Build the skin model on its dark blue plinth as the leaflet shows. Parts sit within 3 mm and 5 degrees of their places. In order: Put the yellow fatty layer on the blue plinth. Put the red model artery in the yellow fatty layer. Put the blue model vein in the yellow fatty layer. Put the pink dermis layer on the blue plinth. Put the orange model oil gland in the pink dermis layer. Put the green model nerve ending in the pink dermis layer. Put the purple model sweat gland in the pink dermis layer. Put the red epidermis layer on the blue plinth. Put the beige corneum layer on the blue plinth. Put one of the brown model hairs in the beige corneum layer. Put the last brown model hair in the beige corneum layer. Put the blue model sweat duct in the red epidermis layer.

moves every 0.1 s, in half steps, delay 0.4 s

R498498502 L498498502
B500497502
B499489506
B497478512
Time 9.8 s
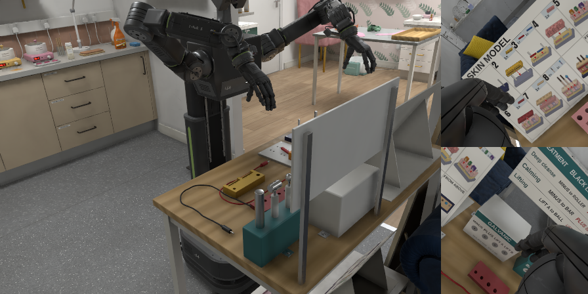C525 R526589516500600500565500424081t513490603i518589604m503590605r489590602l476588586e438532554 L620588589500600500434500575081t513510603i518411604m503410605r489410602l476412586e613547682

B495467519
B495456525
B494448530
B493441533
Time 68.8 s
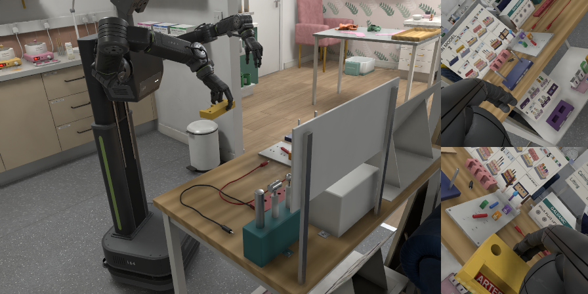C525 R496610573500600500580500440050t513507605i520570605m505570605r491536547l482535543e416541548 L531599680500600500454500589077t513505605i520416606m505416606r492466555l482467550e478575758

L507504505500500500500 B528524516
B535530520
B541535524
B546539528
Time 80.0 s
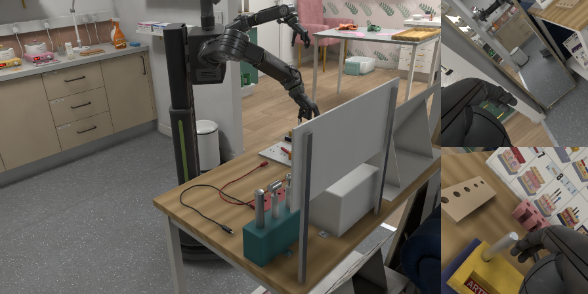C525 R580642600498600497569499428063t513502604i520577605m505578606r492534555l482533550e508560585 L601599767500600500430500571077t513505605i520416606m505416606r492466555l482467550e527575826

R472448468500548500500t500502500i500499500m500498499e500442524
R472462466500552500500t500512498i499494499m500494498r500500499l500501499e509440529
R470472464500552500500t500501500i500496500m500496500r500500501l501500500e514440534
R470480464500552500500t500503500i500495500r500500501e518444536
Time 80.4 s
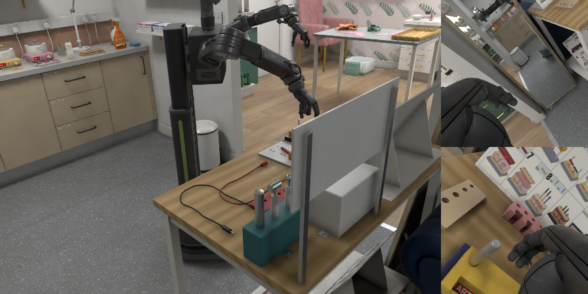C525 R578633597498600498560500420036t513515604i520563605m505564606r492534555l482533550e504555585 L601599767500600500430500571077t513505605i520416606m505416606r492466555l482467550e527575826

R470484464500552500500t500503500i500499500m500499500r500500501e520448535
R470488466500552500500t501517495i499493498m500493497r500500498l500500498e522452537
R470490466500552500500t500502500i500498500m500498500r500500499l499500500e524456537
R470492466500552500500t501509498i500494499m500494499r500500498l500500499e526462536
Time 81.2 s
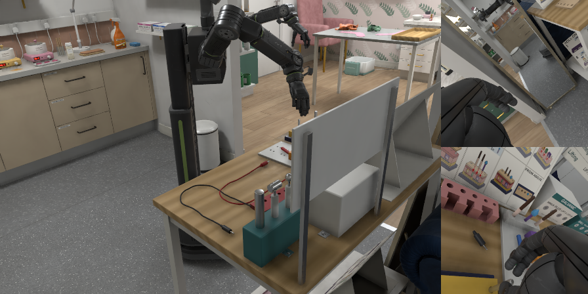C525 R570627587498600500512500401013t513529602i519554605m505555604r492534555l482533549e507539595 L601599767500600500430500571077t513505605i520416606m505416606r492466555l482467550e527575826

R470502466498552500500
R472502466498552500500
R472504466498552500500
R470506466500550500500e519506505
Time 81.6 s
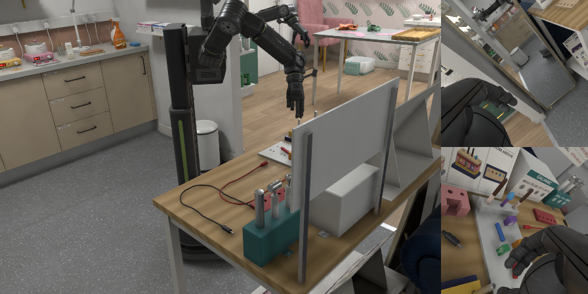C525 R565627581499600501481501402023t512522605i520558605m506558605r492534555l482533550e510537597 L601599767500600500430500571077t513505605i520416606m505416606r492466555l482467550e527575826

R470510466500550500500e524500510
R470510466500550498500e524502510
R471514468498550498500
R471518468498550498500e522516500
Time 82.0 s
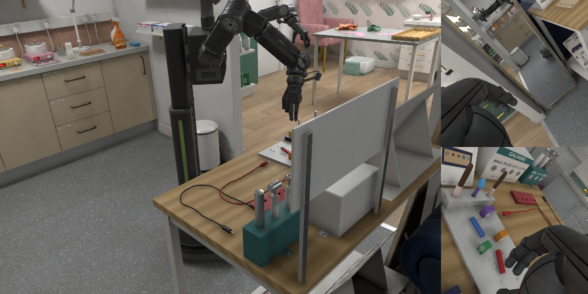C525 R561627576499600501455500411024t512521605i520558605m506558605r492534555l482533550e512537598 L601599767500600500430500571077t513505605i520416606m505416606r492466555l482467550e527575826

R470522466500552500500e529518501
R470528466500552500500e528524497
R470540466500550500500e527534490
R471554468500548500500e533542491
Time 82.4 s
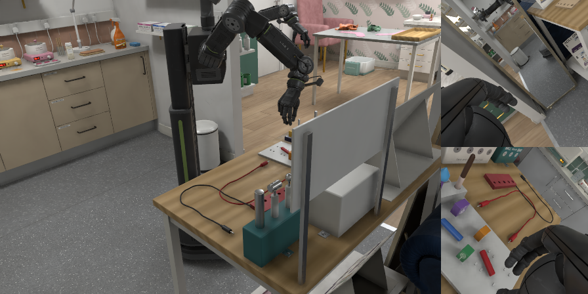C525 R557629571500600501432501426024t512521605i520558605m506558605r492534555l482533550e515538599 L601599767500600500430500571077t513505605i520416606m505416606r492466555l482467550e527575826

R475566474498540500500e540544496
R483570483498528498500e540546496
R490552489498516498500e530536497
R495530497
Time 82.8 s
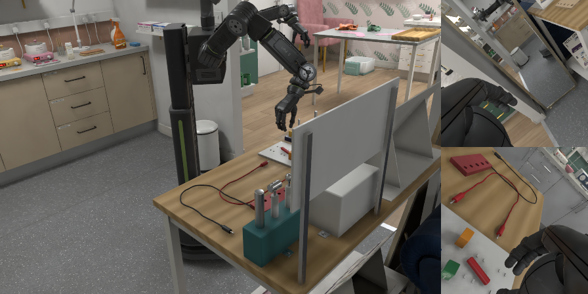C525 R553634566500600501417501445024t512521605i520558605m506558605r492534555l482533550e519542598 L601599767500600500430500571077t513505605i520416606m505416606r492466555l482467550e527575826

hold
hold
hold
hold
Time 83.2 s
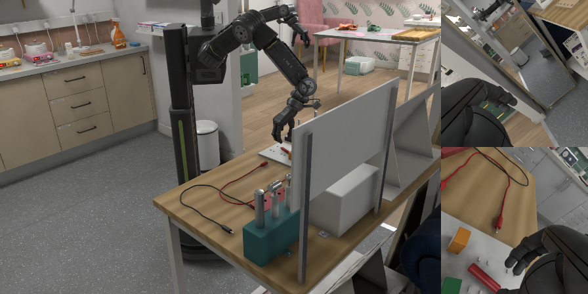C525 R551644563500600500409500459024t512521605i520558605m506558605r492534555l482533550e524548598 L601599767500600500430500571077t513505605i520416606m505416606r492466555l482467550e527575826

R496514501
R494528503500500502500
R494536503
R496536501
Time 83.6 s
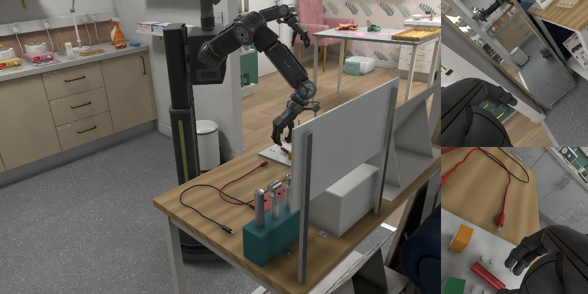C525 R551645563501600500409501459024t512521605i520558605m506558605r492534555l482533550e524548598 L601599767500600500430500571077t513505605i520416606m505416606r492466555l482467550e527575826

R498524500
hold
hold
hold
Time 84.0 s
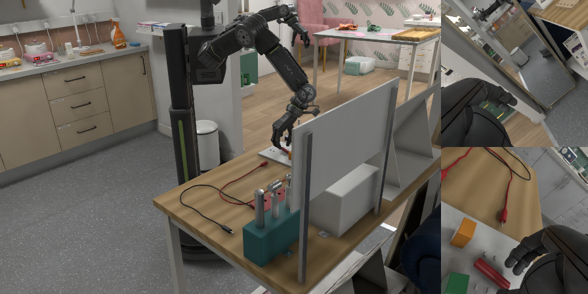C525 R550650563500600500409500459024t512521605i520558605m506558605r492534555l482533550e526551597 L601599767500600500430500571077t513505605i520416606m505416606r492466555l482467550e527575826

hold
hold
Rt500506500i500496500m500495500
hold
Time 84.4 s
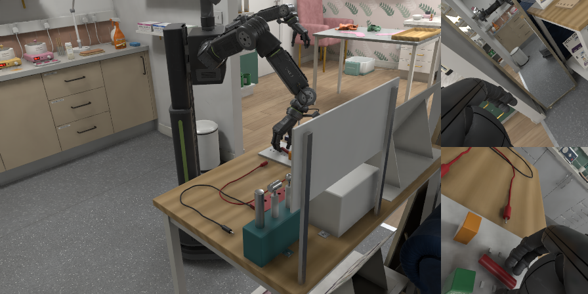C525 R551651564500600500409500459024t513521605i520558605m506558605r492534555l482533550e526553597 L601599767500600500430500571077t513505605i520416606m505416606r492466555l482467550e527575826

Ri500495500m500495500
Rt500506500i500495500m500494500
Rt500506500i500495500m500495500
Rt500506500i500495500m500494500
Rt500507499i500495500
Rt500504499i500499500m500498499
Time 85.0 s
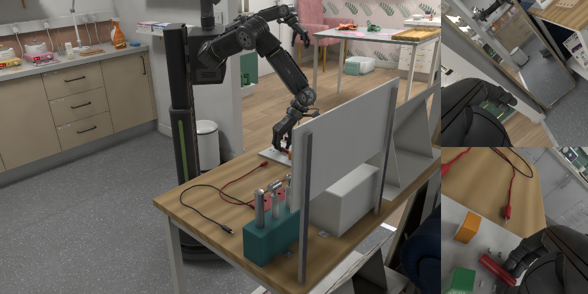C525 R551651564500600500409500459015t513525605i520553605m505553605r492534555l482533550e526552597 L601599767500600500430500571077t513505605i520416606m505416606r492466555l482467550e527575826

Rt500509497i499498499m499497498r500500499l500500499
Rt501514495i499496498m499495497r500500497l501500498
hold
Ri499495498m500494497l501500498
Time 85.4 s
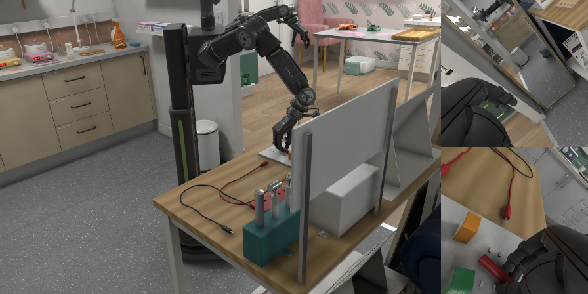C525 R551651564500600500409500459009t513527606i520549606m506548606r492534555l482533550e526552597 L601599767500600500430500571077t513505605i520416606m505416606r492466555l482467550e527575826

Rr500500498l501500498
Rr500500498
Rr500500498l500500498
hold
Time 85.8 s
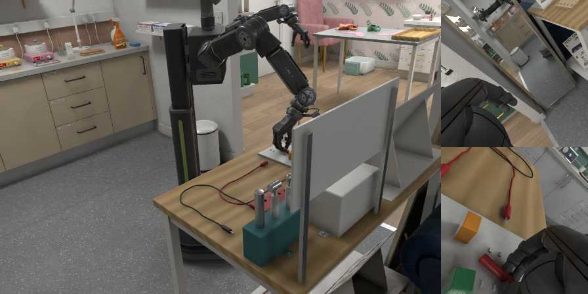C525 R551651564500600500409500459007t513529605i520549605m505549606r492534553l483533548e526552597 L601599767500600500430500571077t513505605i520416606m505416606r492466555l482467550e527575826

Rr500500498l500500498
R496484501500498500500
R498454502500496500500
R504424510500486500500r500501498l500501499
R511406520498474502500
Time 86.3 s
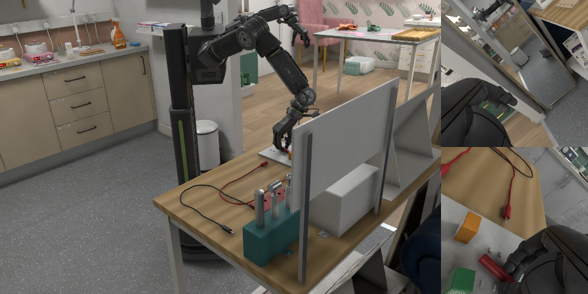C525 R551651564500600500409500459007t513529605i520549605m506548605r492533550l482533545e526552597 L601599767500600500430500571077t513505605i520416606m505416606r492466555l482467550e527575826

R515408530496462503500
R518424534495454505500e490436540
R520442535495452505500e491448534
R520456535497450505500e487462520
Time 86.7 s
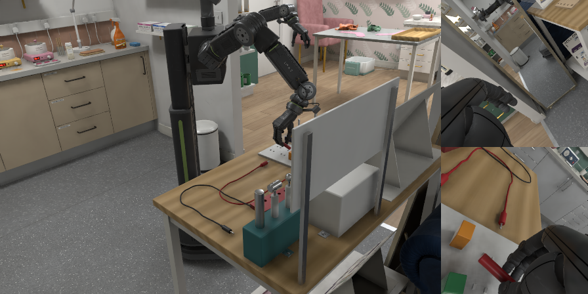C525 R551642565500600500411500454007t513529605i520549605m506548605r492534548l482533544e523546598 L601599767500600500430500571077t513505605i520416606m505416606r492466555l482467550e527575826

R522466535497450505500e484472513
R520472535497450505500e481480507
R520478535496450503500e480488499
R520482537496452503500e482490499
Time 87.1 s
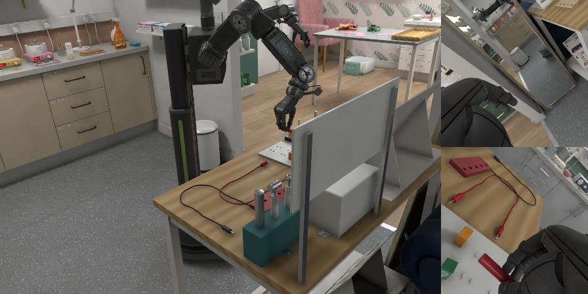C525 R555632570498600497426497433007t513529605i520549605m506548605r492534548l482534544e521537604 L601599767500600500430500571077t513505605i520416606m505416606r492466555l482467550e527575826

R520486537496452503500e483492497
R522488537496450503500e483498493
R522490537496450503500e484500490
R522490535496450503500
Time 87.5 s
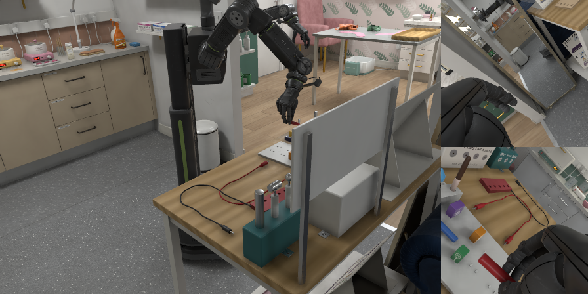C525 R558628576497600494449494414007t513529605i520549605m506548605r492534548l482534544e517534604 L601599767500600500430500571077t513505605i520416606m505416606r492466555l482467550e527575826

R520492535496450503500e489496496
R520494535496450501500e486502490
R518496538494450501500e484506486
R520498537494450499500e486504490
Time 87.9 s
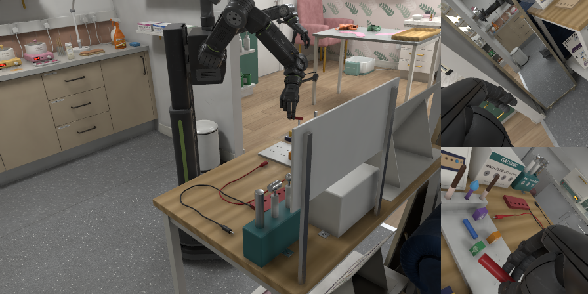C525 R562626581497600492471491405007t513529605i520549605m506548605r492534548l482534544e515533603 L601599767500600500430500571077t513505605i520416606m505416606r492466555l482467550e527575826

R520498535494450499500e491500495
R520500535495450497500e491502493
R520502535495450497500e487512482
R518506538496450499500e486518476
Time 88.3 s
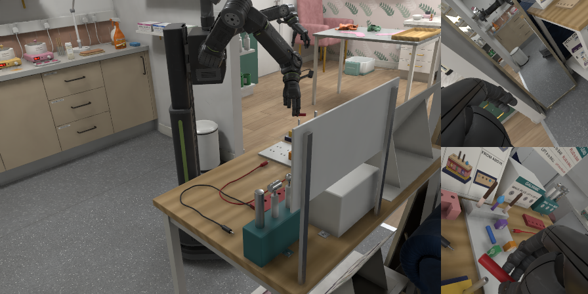C525 R565626586499599488498488401007t513529605i520549605m506548605r492534548l482534544e512533602 L601599767500600500430500571077t513505605i520416606m505416606r492466555l482467550e527575826

R518508536496450499500
R518510536496450499500
R520516535495450497500
R520522535495450497500
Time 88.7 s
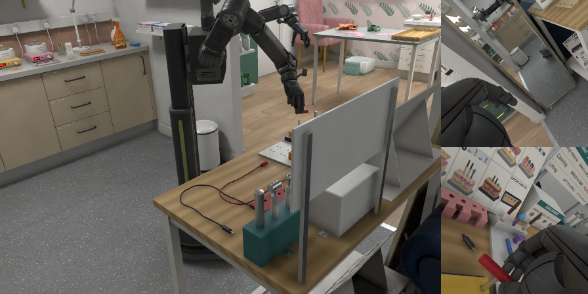C525 R569626592503599485527485405007t513529605i520549605m506548605r492534548l482534544e510534600 L601599767500600500430500571077t513505605i520416606m505416606r492466555l482467550e527575826

R518534536495452497500
R518548534496452499500e522532486
R515558528496458499500e530540485
R509564521498470498500e534546484
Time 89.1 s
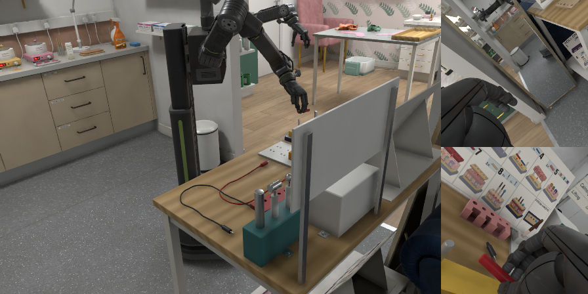C525 R573629598509598484552482416007t513529605i520549605m506548605r492534548l482534544e510537598 L601599767500600500430500571077t513505605i520416606m505416606r492466555l482467550e527575826

R504556512
R501536506500492498500
hold
hold
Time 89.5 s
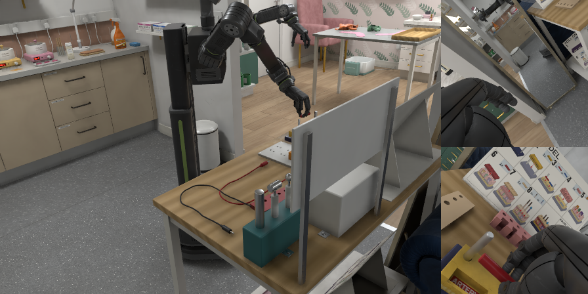C525 R575636602512598484567480429007t513529605i520549605m506548605r492534548l482534544e514542595 L601599767500600500430500571077t513505605i520416606m505416606r492466555l482467550e527575826

hold
hold
hold
hold
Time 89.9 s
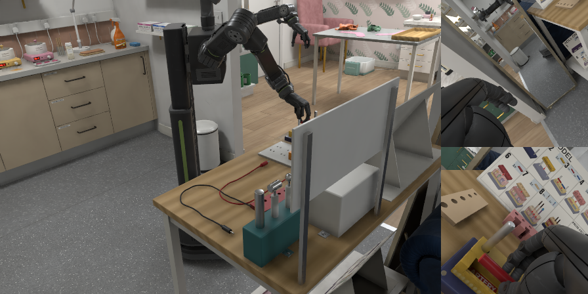C525 R576641603513598484569479431007t513529605i520549605m506548605r492534548l482534544e516546594 L601599767500600500430500571077t513505605i520416606m505416606r492466555l482467550e527575826

hold
R500504498
R500508498500498500500
R500512498
R500514500
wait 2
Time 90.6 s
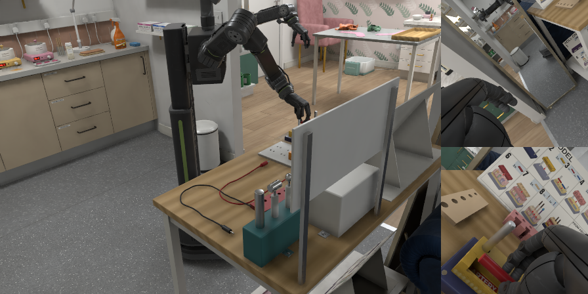C525 R576642602513598484570479431007t513529605i520549605m506548605r492534548l482534544e516546594 L601599767500600500430500571077t513505605i520416606m505416606r492466555l482467550e527575826

hold
R498500500
hold
hold
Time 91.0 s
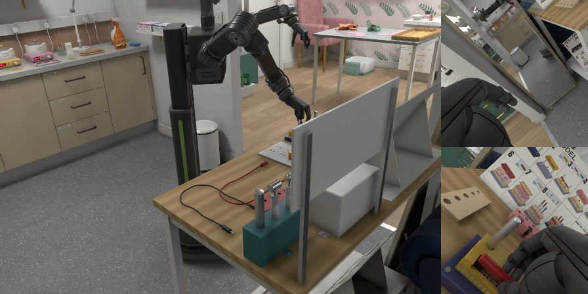C525 R576644602513598484570479432007t513529605i520549605m506548605r492534548l482534544e517548593 L601599767500600500430500571077t513505605i520416606m505416606r492466555l482467550e527575826

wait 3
R498500498
hold
hold
Rt500508498i499496499m500496499r500501499
Rt500502500i500499500m500499500r500501500
Rt500499500i500501500m500501500r500499500
Rt500499500i500502500m500502500r500499500
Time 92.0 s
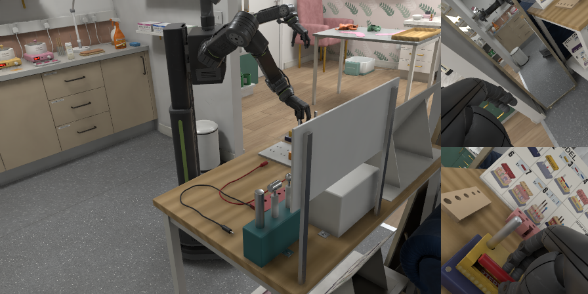C525 R576644602513598484570479432007t513529605i520549605m506548605r492534548l482534544e517548593 L601599767500600500430500571077t513505605i520416606m505416606r492466555l482467550e527575826

Rt500499499i500503500m500503500
Rt500498499i500503500m500503500
R498500500t500496499i500504500m500506500r500500501l500500501
Rr500500503l500500503
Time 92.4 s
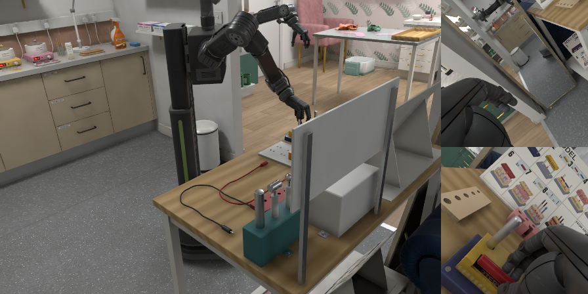C525 R576644602513598484570479432010t513527605i520550605m506549605r492534548l482534544e517548593 L601599767500600500430500571077t513505605i520416606m505416606r492466555l482467550e527575826

Rt500498500r500499503l500499503
Rr500500505l500500502
Rl501499502
Rl501499502
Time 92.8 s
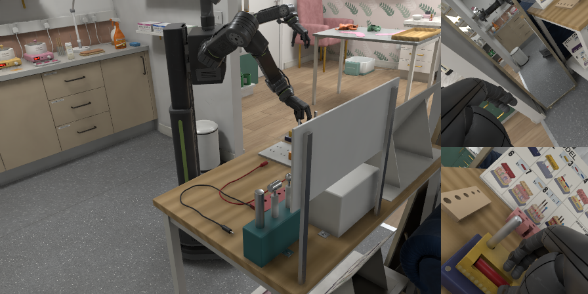C525 R576644602513598484570479432019t513523604i520554605m506555605r492534550l482534545e517548593 L601599767500600500430500571077t513505605i520416606m505416606r492466555l482467550e527575826

Rr500500502
Rl500500502
hold
Rr499500501
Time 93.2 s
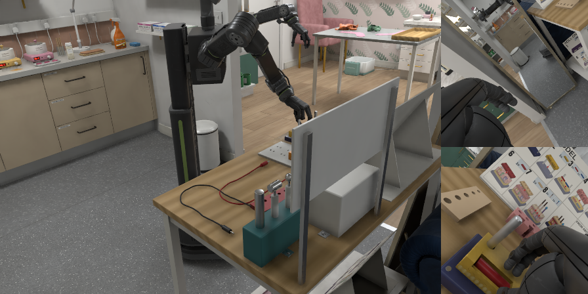C525 R576644602513598484570479432020t512523604i520555605m506556605r492534554l483532548e517548593 L601599767500600500430500571077t513505605i520416606m505416606r492466555l482467550e527575826

hold
R498488498t500498500i500503500m500502500
R498456490502506500500e480466511
R497426480502514500500e464442518
R494416462504528501500e461436525
R492424449504540501500
R492446438507548503500
R493464434507552503500e488488504
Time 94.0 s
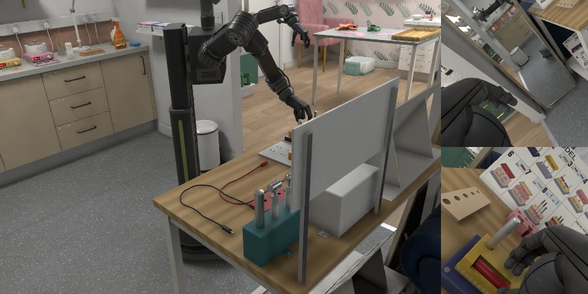C525 R576641602513598484569480431023t512522604i520557605m506557605r491533555l482533550e514544594 L601599767500600500430500571077t513505605i520416606m505416606r492466555l482467550e527575826

R493478432507554503500
R493486432507554503500
R491494433507552503500
R491498433507552503500
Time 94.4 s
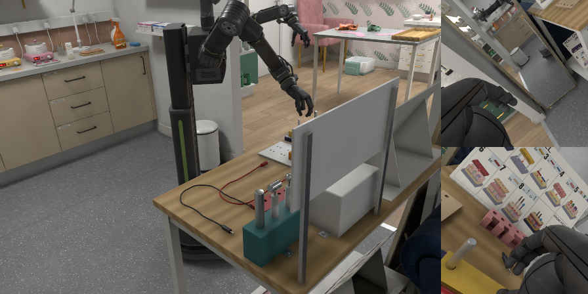C525 R575630594509598485554482418024t512521604i520558605m506558605r491533555l482533550e509538597 L601599767500600500430500571077t513505605i520416606m505416606r492466555l482467550e527575826

R491502433507552503500
R493504432507552503500
R491508433506552501500
R491510433506552499500
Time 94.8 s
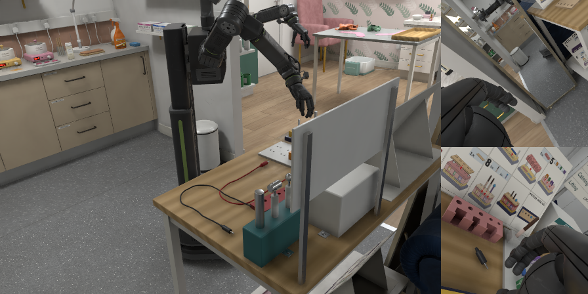C525 R574628582503599488525487404024t512521604i520558605m506558605r491533555l482533550e510539596 L601599767500600500430500571077t513505605i520416606m505416606r492466555l482467550e527575826

R489512433506552497500e531520501
R491514433506552497500e533520505
R491514433506552497500e535524504
R491516433506552497500e541526505
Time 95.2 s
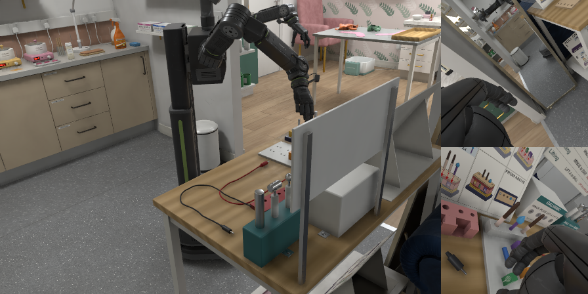C525 R573629573499600491501491400024t512521604i520558605m506558605r491533555l482533550e512543594 L601599767500600500430500571077t513505605i520416606m505416606r492466555l482467550e527575826

R491520433506552497500e543530505
R491526433504552497500e545540503
R491534433504552497500e542556497
R490544437504550497500e547560502
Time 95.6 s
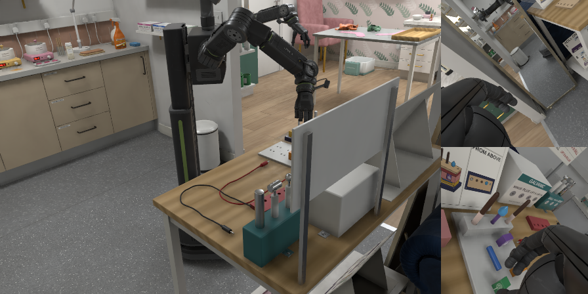C525 R572632561498600496469495405024t512521604i520558605m506558605r491533555l482533550e517546594 L601599767500600500430500571077t513505605i520416606m505416606r492466555l482467550e527575826

R491558447503542495500e549564504
R494560461503530495500e546558507
R496544478502518498500e531544505
R496524490
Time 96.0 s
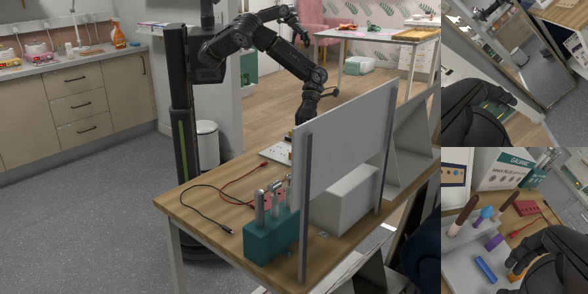C525 R571637551499600499444498417024t512521604i520558605m506558605r491533555l482533550e524554594 L601599767500600500430500571077t513505605i520416606m505416606r492466555l482467550e527575826

hold
hold
hold
hold
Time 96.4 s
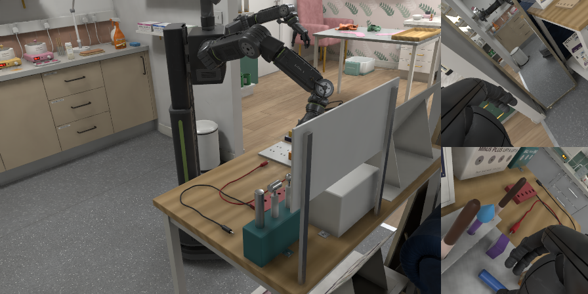C525 R570645546500600501433500426024t512521604i520558605m506558605r491533555l482533550e529561595 L601599767500600500430500571077t513505605i520416606m505416606r492466555l482467550e527575826

hold
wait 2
R498496502
hold
hold
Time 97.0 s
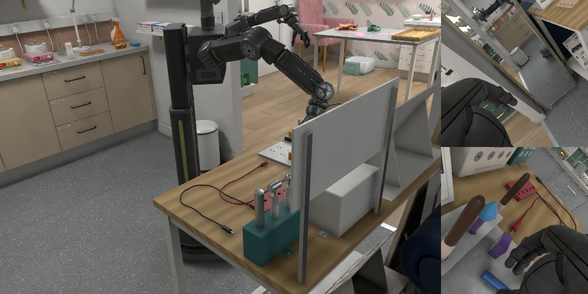C525 R570645546500600501433500426024t512521604i520558605m506558605r491533555l482533550e529561595 L601599767500600500430500571077t513505605i520416606m505416606r492466555l482467550e527575826

hold
R496512501
R494526501498498498500
R492536501
R494534501
R496524501
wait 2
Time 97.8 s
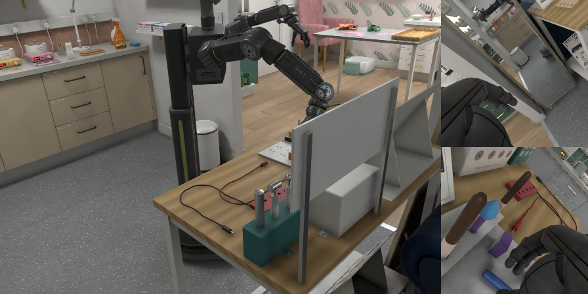C525 R570648546500600500433500425024t512521604i520558605m506558605r491533555l482533550e530563595 L601599767500600500430500571077t513505605i520416606m505416606r492466555l482467550e527575826

hold
hold
hold
Rt500505500i500495500m500495500
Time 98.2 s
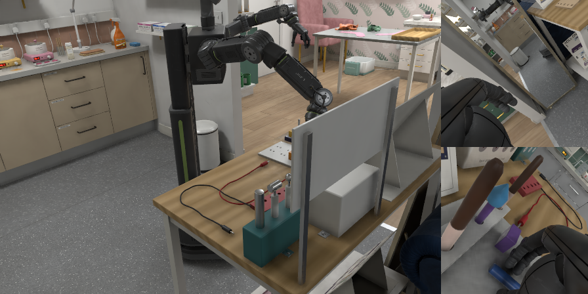C525 R570651546501600500434500425024t513521604i520558605m506558605r491533555l482533550e530564595 L601599767500600500430500571077t513505605i520416606m505416606r492466555l482467550e527575826

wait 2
Rt500505500i500495500m500495500
Rt500505500i500495500m500495500
Ri500495500
Rt500505500i500495500m500495500
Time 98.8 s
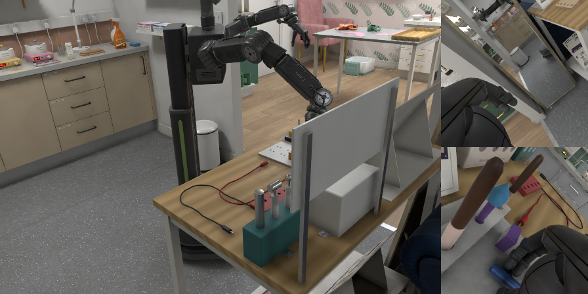C525 R570651546501600500434500425017t513524605i520554605m506553605r491533555l482533550e530564595 L601599767500600500430500571077t513505605i520416606m505416606r492466555l482467550e527575826

Rt500502500i500499500m499499500
Rt500507498i499498499m499498499r500500499
Rt501512496i499496498m499496498r500500498l500500498
Rt501513496i499495498l501500498
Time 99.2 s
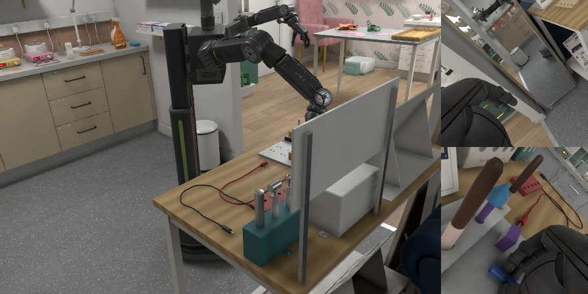C525 R570651546501600500434500425010t513527605i520549606m506549605r491533555l482533550e530564595 L601599767500600500430500571077t513505605i520416606m505416606r492466555l482467550e527575826

Ri499494498m500494497r500500497
Rl501501498
Rr500500498
Rr500500498l500500498
